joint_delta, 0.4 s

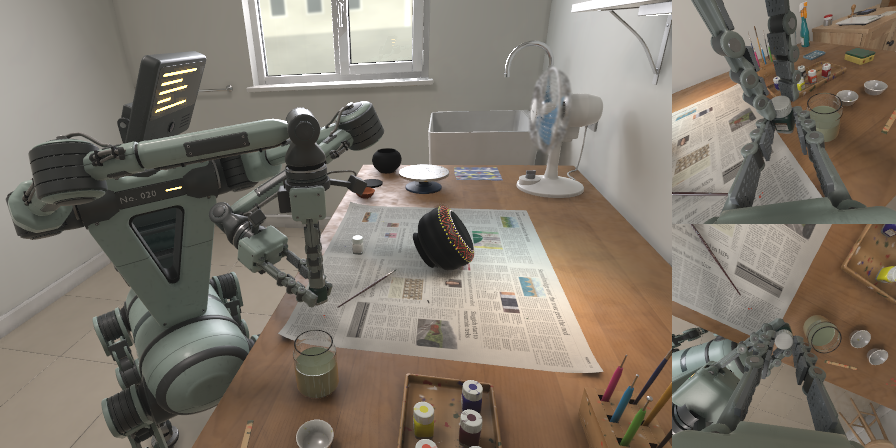R joints 114 -12 -95 56 -65 95 8, 530 184 925, 0 0 -100, 87 -50 0, 26. L joints 115 37 -121 144 -148 106 125, 523 181 882, 89 31 -34, 33 -95 0, 28. Torso joints 239. Camera 1078 -85 1283, -79 45 -41, 52 85 -6

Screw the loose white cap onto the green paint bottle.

R520500462507539476927490 L501499501500501503500486
